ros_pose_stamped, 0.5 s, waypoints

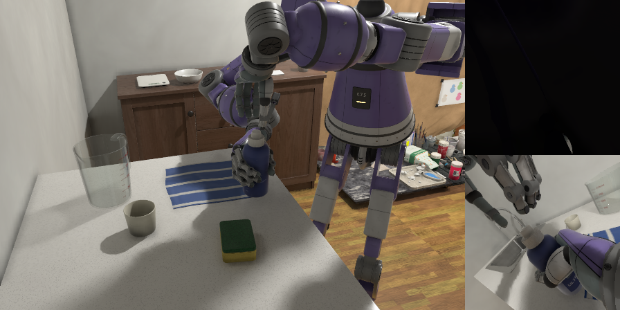R 507 -97 95, 54 76 -37, 81 -58 0, 19, tips 15 28 122, 20 64 123, 4 59 124, -12 72 121. L 488 -118 216, 0 0 -100, 74 67 0, 54, tips 15 -13 124, 21 -81 126, 4 -82 125, -12 -82 122. Camera 1200 234 522, -77 -45 -44, -50 87 -3
right_pose: {position: {x: 0.5071, y: -0.0967, z: 0.0952}, orientation: {x: -0.735, y: -0.378, z: -0.500, w: 0.258}}
right_gripper: {position: 0.0185}
right_thumb: {thumb_x: 0.0148, thumb_y: 0.0276, thumb_z: 0.1218}
right_index: {index_x: 0.0204, index_y: 0.0635, index_z: 0.1227}
right_middle: {middle_x: 0.0044, middle_y: 0.0588, middle_z: 0.1240}
right_ring: {ring_x: -0.0121, ring_y: 0.0716, ring_z: 0.1210}
left_pose: {position: {x: 0.4885, y: -0.1182, z: 0.2164}, orientation: {x: -0.403, y: -0.915, z: 0.000, w: 0.000}}
left_gripper: {position: 0.0535}
left_thumb: {thumb_x: 0.0147, thumb_y: -0.0130, thumb_z: 0.1240}
left_index: {index_x: 0.0209, index_y: -0.0812, index_z: 0.1255}
left_middle: {middle_x: 0.0041, middle_y: -0.0818, middle_z: 0.1254}
left_ring: {ring_x: -0.0124, ring_y: -0.0821, ring_z: 0.1216}

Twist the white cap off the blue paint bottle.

right_pose: {position: {x: 0.5077, y: -0.0951, z: 0.0957}, orientation: {x: -0.732, y: -0.370, z: -0.509, w: 0.263}}
right_gripper: {position: 0.0038}
right_thumb: {thumb_x: 0.0185, thumb_y: 0.0609, thumb_z: 0.1090}
right_index: {index_x: 0.0200, index_y: 0.0484, index_z: 0.1187}
right_middle: {middle_x: 0.0051, middle_y: 0.0468, middle_z: 0.1186}
right_ring: {ring_x: -0.0116, ring_y: 0.0661, ring_z: 0.1194}
left_pose: {position: {x: 0.4909, y: -0.1189, z: 0.1706}, orientation: {x: -0.403, y: -0.915, z: 0.000, w: 0.000}}
left_thumb: {thumb_x: 0.0147, thumb_y: -0.0127, thumb_z: 0.1240}
left_index: {index_x: 0.0209, index_y: -0.0814, index_z: 0.1256}
left_middle: {middle_x: 0.0041, middle_y: -0.0817, middle_z: 0.1253}
left_ring: {ring_x: -0.0124, ring_y: -0.0819, ring_z: 0.1216}
